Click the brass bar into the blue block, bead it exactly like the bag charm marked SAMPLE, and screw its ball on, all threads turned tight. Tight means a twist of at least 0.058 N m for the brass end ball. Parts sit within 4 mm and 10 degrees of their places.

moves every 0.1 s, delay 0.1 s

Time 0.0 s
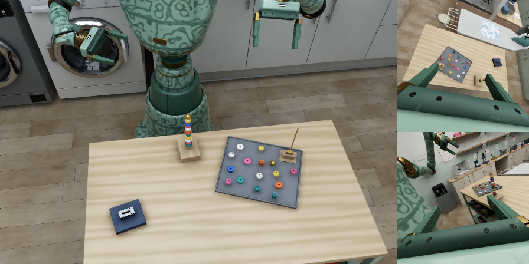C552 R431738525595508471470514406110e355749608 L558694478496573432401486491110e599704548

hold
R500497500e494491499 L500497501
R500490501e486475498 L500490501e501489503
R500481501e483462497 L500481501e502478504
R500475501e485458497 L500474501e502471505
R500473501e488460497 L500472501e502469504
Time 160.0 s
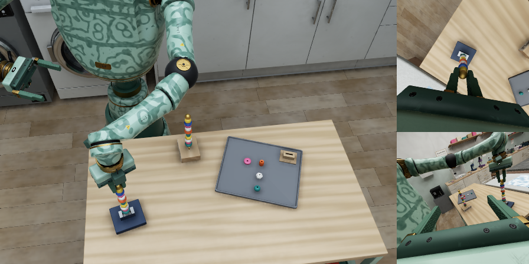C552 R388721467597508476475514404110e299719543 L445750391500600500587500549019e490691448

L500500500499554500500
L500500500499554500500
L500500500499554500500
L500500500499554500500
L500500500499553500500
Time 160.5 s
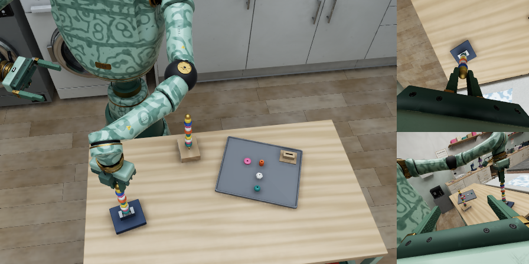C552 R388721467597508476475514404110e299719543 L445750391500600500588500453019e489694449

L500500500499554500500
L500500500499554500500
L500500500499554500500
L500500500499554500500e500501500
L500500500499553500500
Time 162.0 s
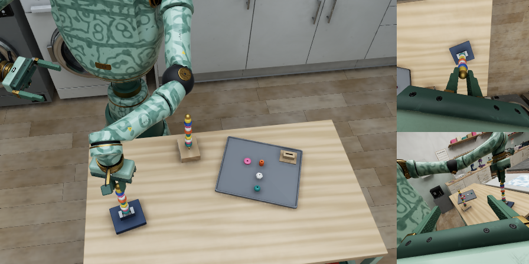C552 R388721467597508476475514404110e299719543 L445750391500600500405500530019e487699450

L501500501499550500500
L501500500499544500500
L501500500499531500500
L501500500500515500500
hold
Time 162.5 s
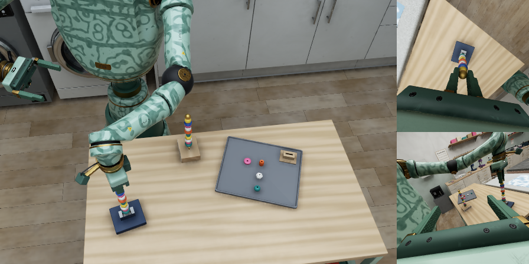C552 R388721467597508476475514404110e299719543 L445750391500600500457500590019e487700450

hold
L501500500500499500510
L501499500500499500509
hold
hold
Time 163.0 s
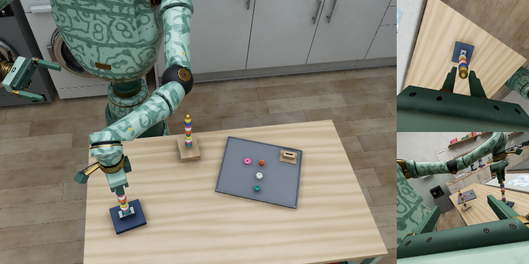C552 R388721467597508476475514404110e299719543 L445750391500600500460500592029e486700450

L499500501500498500500
L499500501500485500500
L500500501500470500500
L501499500500457500500
L501499500501450500500
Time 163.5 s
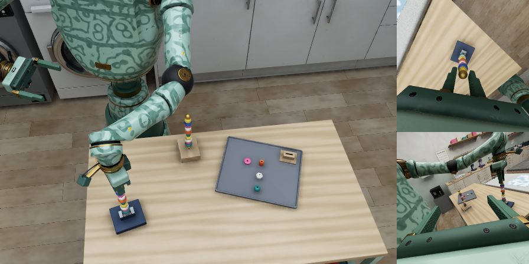C552 R388721467597508476475514404110e299719543 L445750391500600500441500581028e487700450

L500499501501447500500
L500500501501446500500
L500500500501446500500
L500499500501446500500
L500499501501446499500
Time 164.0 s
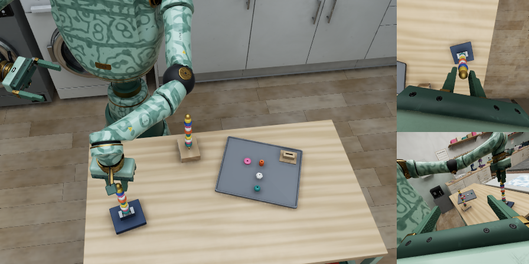C552 R388721467597508476475514404110e299719543 L445750391500600500400500498028e487699450

L500499501501446499500
L500499500501446500500
L500500500501446500500
L500500501501446500500
L500499501501447500500
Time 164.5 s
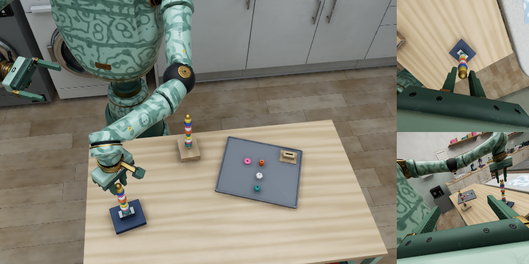C552 R388721467597508476475514404110e299719543 L445750391500600500447500415028e488697450

L500499501501446500500
L500499500501446500500
L500500500501446500500
L500500500501446500500
L501499501501446500500
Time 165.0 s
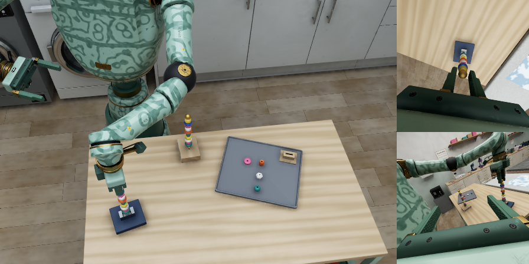C552 R388721467597508476475514404110e299719543 L445750391500600500541500409028e488695449

L501499501501446500500e503492498
L500499500501447500500
L499499500501446500500
L499500501501446500500
L500499501501446500500
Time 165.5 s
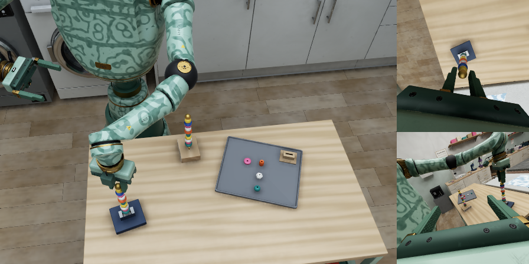C552 R388721467597508476475514404110e299719543 L445750391500600500599500484028e489692449

L501499501501446500500
L500499500501446500500
L500500500501446500500
L500499500501447500500
L500499501501453500500
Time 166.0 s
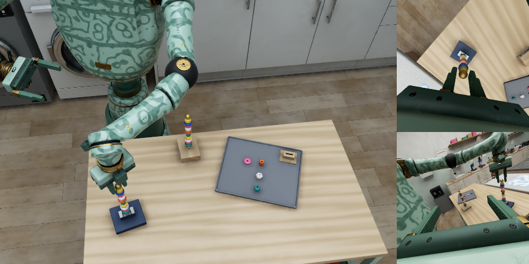C552 R388721467597508476475514404110e299719543 L445750391500600500568500574028e490690448

L500500501500461500500
L500500500500477500500
hold
L500500500500499500500
hold
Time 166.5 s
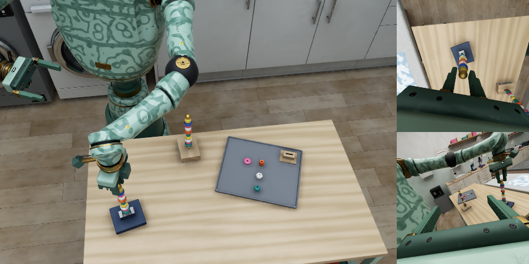C552 R388721467597508476475514404110e299719543 L445750391500600500518500598028e490689448

L500500501500500500494
hold
L501499500500500500494
L501499500
L500499500500500500494
